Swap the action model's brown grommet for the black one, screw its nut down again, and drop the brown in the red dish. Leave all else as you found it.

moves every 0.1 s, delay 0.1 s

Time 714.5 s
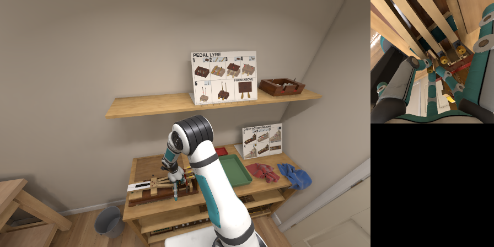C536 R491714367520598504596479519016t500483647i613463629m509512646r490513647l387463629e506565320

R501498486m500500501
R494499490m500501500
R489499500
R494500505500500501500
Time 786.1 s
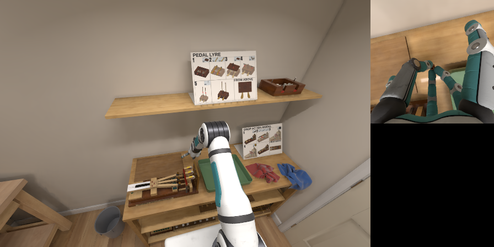C536 R519722436494586550556545430008t500488646i593469642m507510646r493510647l407470643e531586344

R541506516517507501500
R541505516518508501500
R542504516516508501500
R546502518511509502500
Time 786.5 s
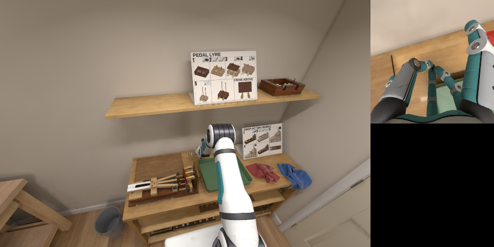C536 R536724444499571570547562437008t500488646i593469642m507510646r493510647l407470643e539593348

R549500520505511503500i500500501m497496498r504496497
R551496521497511503500
R551491521491511504500
R550487519487511505500
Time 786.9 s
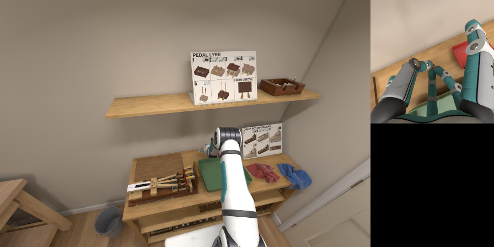C536 R557724453507570571535565433008t500489646i594469643m507510647r493510647l407470643e548597349

R548488518486511506500
R546494517487511506500
R542506513490509504500
R532522509494506501500
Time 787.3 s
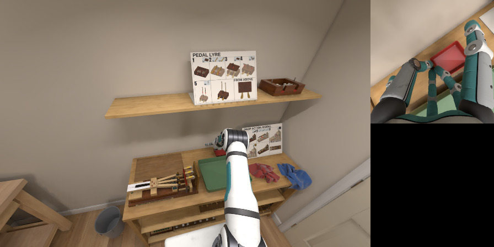C536 R577722460511583555518553417008t500489646i594469643m507510647r493510647l407470643e556605350

R520532505
R509531501
R503522500
R500510499
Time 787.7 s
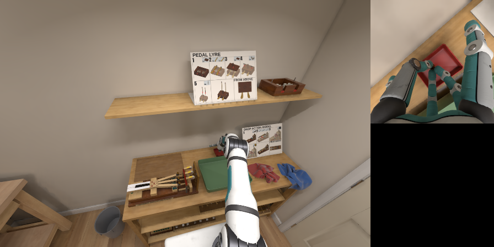C536 R585734462512585551514550414008t500489646i594469643m507510647r493510647l407470643e558619351

hold
hold
hold
hold
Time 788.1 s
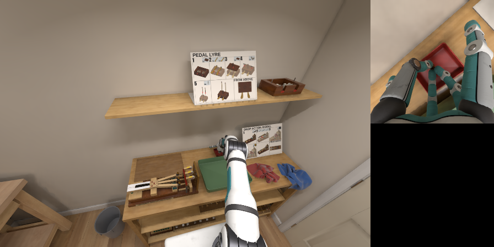C536 R585736463513585552515550415008t500489646i594469643m507510647r493510647l407470643e559620352

R498499499
Rt500504498m495496497
R499498498
hold
hold
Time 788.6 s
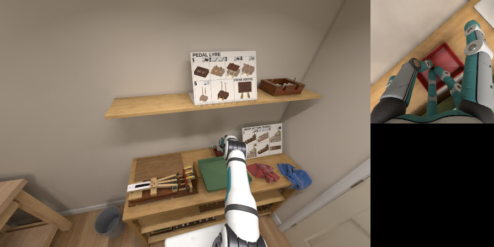C536 R584736462513585552515550415008t500488646i594469643m507510647r493510647l407470643e558619351

Rm497497497
R500498499t500502499m499499499r501498499
R500497499t500499500m500501500r500501500
R500496499
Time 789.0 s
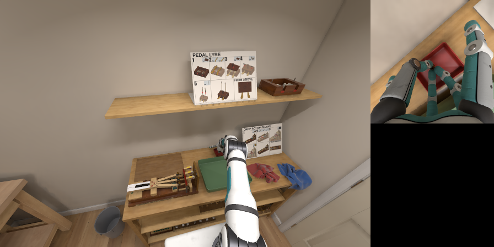C536 R584735462513585552515550415009t500488647i594469643m507510647r493510647l407470643e558619351

R499496499t500499500m500501500r500501500
Rt500499500m501501500r499501500
R500497499t500498500m501502500r499502500
R500495499t500494500i505499497m503505500r497505500l495499497
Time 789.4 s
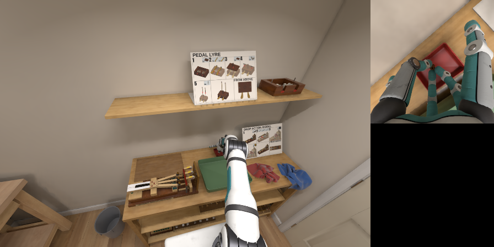C536 R584735462513585552515550415012t500486647i594469643m508512647r492511647l407470643e558618351

R500485499t500491500i512496492m505507500r495507500l488496492
R500474498t500489500i513496491m507508500r493509500l487496491
R499465496503500499500t500489500i512496491m507509500r493509500l488496491
R498465492506500499500t500489500i508497493m507509500r493510500l491497493
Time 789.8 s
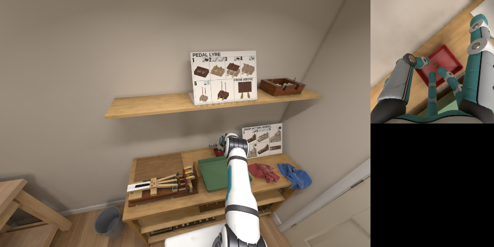C536 R584727462513584552515551415032t500475647i605466636m514519646r486519647l396466636e558609350

R497467490510500498500t500489500i506498495m507510500r493510500l494498495
R497471488513500497500t500489500m507510500r493510500l496499497
R497474487513500497500t500489500m507510500r493509500
R498476488512500497500t500492500m506507500r495507500
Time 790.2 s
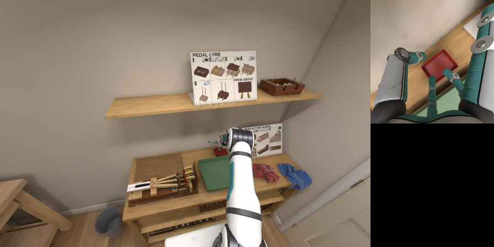C536 R583714459515574565517563424060t500461647i613463629m522530646r478530647l387464629e557594346

R499480490510500498500
R499485492507500498500
R499491496504500499500r499501500
hold
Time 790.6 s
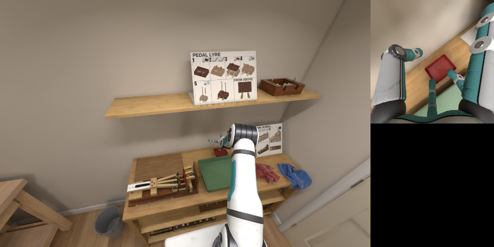C536 R583706455518565574519571433073t500455647i613463629m527536647r474536647l387464629e556588343

R500499499
hold
hold
hold
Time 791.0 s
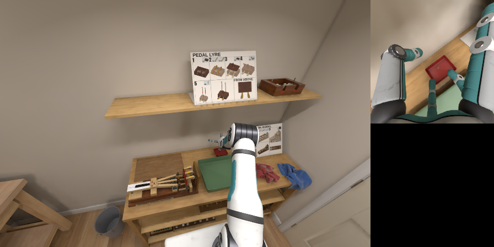C536 R583706455517565574519572433074t500455647i613463629m527536647r474536647l387464629e557588343

hold
hold
hold
hold
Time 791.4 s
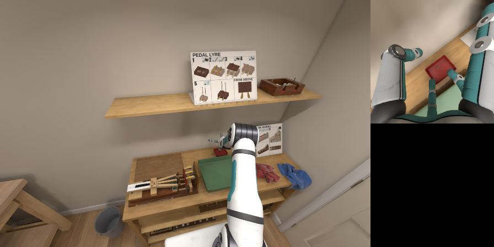C536 R583706455517565574519572433074t500455647i613463629m527536647r474536647l387464629e557588343

hold
